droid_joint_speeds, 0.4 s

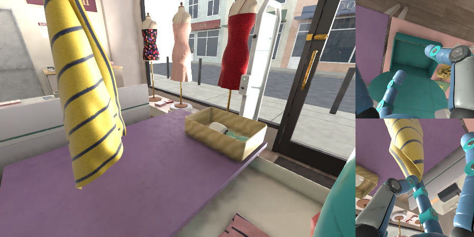R joints 101 47 -55 84 96 -108 62, 485 -154 1382, 21 3 -98, 98 -3 21, 0, tips 0 -3 123, 75 0 121, 0 5 127, -75 0 122. L joints 81 79 -38 135 123 -107 51, 265 268 1303, 2 1 -100, -86 51 -1, 40, tips 0 27 123, 95 0 109, 0 -27 123, -96 0 108. Torso joints 610. Base. Head -45 25. Camera 135 -65 1238, 64 -64 -42, -71 -71 0

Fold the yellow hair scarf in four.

[0.00, 0.02, 0.01, 0.05, 0.02, -0.01, 0.04, 1.00, 0.000, 0.000, 0.000, 0.000, 0.000, 0.000, 0.000, 0.000, 0.000, 0.000, 0.000, 0.000, 0.01, 0.02, 0.02, 0.03, 0.03, 0.01, 0.02, 0.68, 0.000, 0.000, 0.000, 0.000, 0.000, 0.000, 0.000, 0.000, 0.000, 0.000, 0.000, 0.000, 0.000, -0.006, 0.000, 0.002, 0.00, 0.00]
